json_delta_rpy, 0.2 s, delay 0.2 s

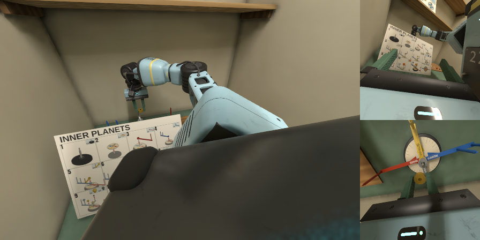R 448 -654 166, -2 -1 -100, 88 48 -2, 29. L 290 -2 181, 15 -94 29, -98 -10 18, 110. Base. Head -80 37. Camera 119 -86 551, 14 -79 -60, -98 -18 0

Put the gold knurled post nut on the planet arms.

{"right": {"position": {"x": 0.8, "y": 9.0, "z": -7.1}, "grip": 0.00}}
